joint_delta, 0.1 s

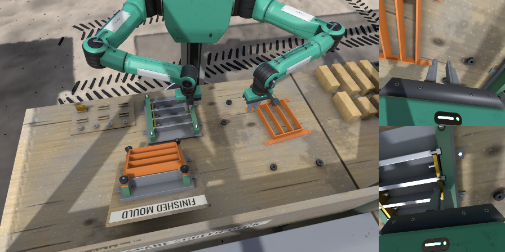R joints 91 25 -99 107 -92 82 70, 520 -45 66, 0 0 -100, -19 98 0, 7. L joints 93 51 -93 109 91 -88 -105, 556 244 115, 0 0 -100, 29 -96 0, 19. Torso joints 605. Base. Camera 1188 -58 953, -54 2 -84, 1 100 1

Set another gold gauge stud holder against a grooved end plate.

R500499500499500500500515 L500500500500500500500500 B500500500
